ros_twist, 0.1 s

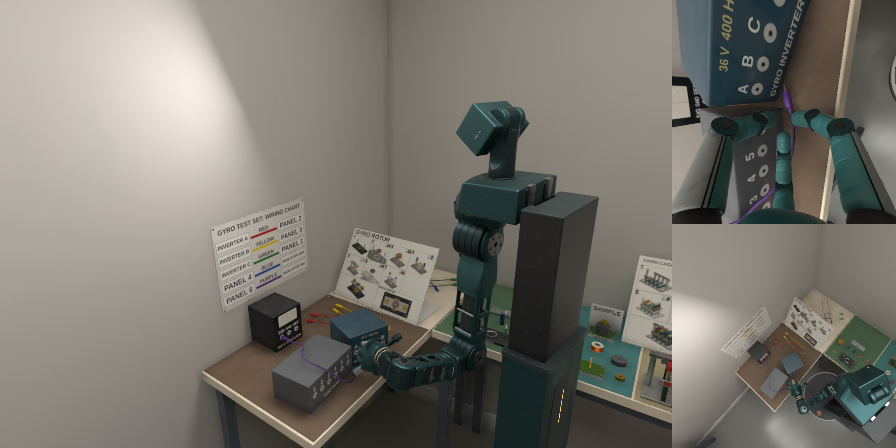R 316 212 53, 68 -16 -71, -63 35 -69, 22, tips 0 -19 152, 17 10 152, -17 10 153. Base. Camera -456 961 867, 72 -62 -31, -67 -75 -4

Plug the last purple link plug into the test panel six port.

twist: {linear: {x: 0.028, y: 0.018, z: -0.048}, angular: {x: -0.50, y: -0.25, z: -0.18}}
gripper: {position: 0.021}
thumb: {thumb_x: 0.000, thumb_y: 0.000, thumb_z: 0.000}
index: {index_x: -0.016, index_y: -0.006, index_z: -0.001}
middle: {middle_x: 0.022, middle_y: -0.013, middle_z: -0.011}
cmd_vel: {linear: {x: 0.000, y: 0.000}, angular: {z: 0.00}}
